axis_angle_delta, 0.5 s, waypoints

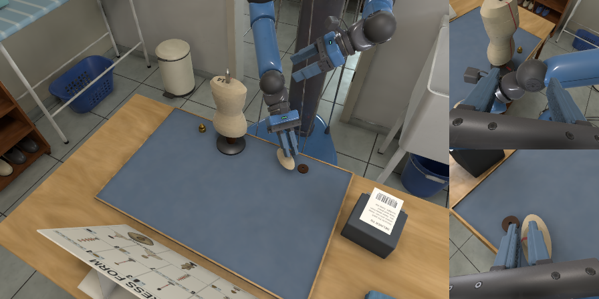R 550 140 54, 55 56 -62, 71 -70 -1, 16. L 424 83 267, 35 -76 -54, -91 -42 0, 70. Base. Camera 1154 280 821, -53 -33 -78, -48 88 -5

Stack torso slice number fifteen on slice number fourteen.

right position: 1.0 -1.1 1.0; rotation: -0.44 0.85 -0.28 0.1; gripper: 5.6
left position: 0.0 0.0 0.0
base: 0.0 0.0 0.0
